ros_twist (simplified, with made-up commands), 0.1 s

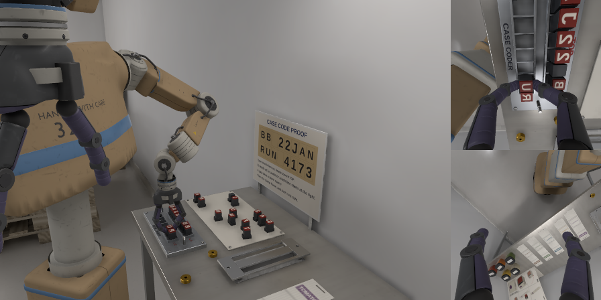R 338 -372 481, 0 0 -100, 0 100 0, 126, tips 0 -74 146, 0 74 147. L 131 285 44, 0 1 -100, 73 68 1, 16, tips 0 17 145, 0 -16 146. Base. Camera 580 -618 630, -26 92 -30, 96 28 0

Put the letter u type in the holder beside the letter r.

right_twist: {linear: {x: 0.000, y: 0.000, z: 0.000}, angular: {x: 0.00, y: 0.00, z: 0.00}}
right_gripper: {position: 0.126}
right_thumb: {thumb_x: 0.000, thumb_y: 0.000, thumb_z: 0.000}
right_index: {index_x: 0.000, index_y: 0.000, index_z: 0.000}
left_twist: {linear: {x: 0.000, y: 0.000, z: 0.000}, angular: {x: 0.00, y: 0.00, z: 0.00}}
left_gripper: {position: 0.002}
left_thumb: {thumb_x: 0.000, thumb_y: 0.000, thumb_z: 0.000}
left_index: {index_x: 0.000, index_y: 0.000, index_z: 0.000}
cmd_vel: {linear: {x: 0.000, y: 0.000}, angular: {z: 0.00}}
